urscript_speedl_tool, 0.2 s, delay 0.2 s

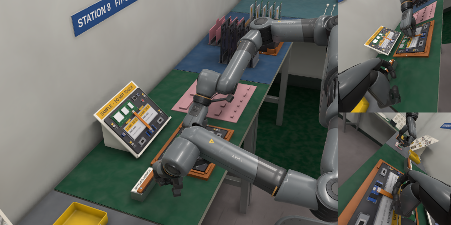R 57 842 1134, -1 100 0, -58 0 -81, 0, tips 17 40 107, 24 49 108, 6 45 64, -14 43 56. L -31 793 851, 0 100 1, 42 0 -91, 9, tips 17 -28 107, 26 -64 109, 6 -44 74, -13 -40 66. Base. Camera 869, -3 53 85, 100 5 0

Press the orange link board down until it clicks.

speedl(in_tool([-0.022, -0.210, -0.111, 0.00, 0.00, 0.00]), a=5) # right
rq_move(205) # right
set_thumb([0.003, -0.020, -0.002]) # right
set_index([0.003, 0.021, 0.000]) # right
set_middle([0.000, 0.001, 0.012]) # right
set_ring([0.001, 0.001, 0.017]) # right
speedl(in_tool([0.000, 0.000, 0.000, 0.00, 0.00, 0.00]), a=5) # left
rq_move(229) # left
set_thumb([0.000, 0.000, 0.000]) # left
set_index([0.000, 0.000, 0.000]) # left
set_middle([0.000, 0.000, 0.000]) # left
set_ring([0.000, 0.000, 0.000]) # left
set_base([0.000, 0.000, 0.00])
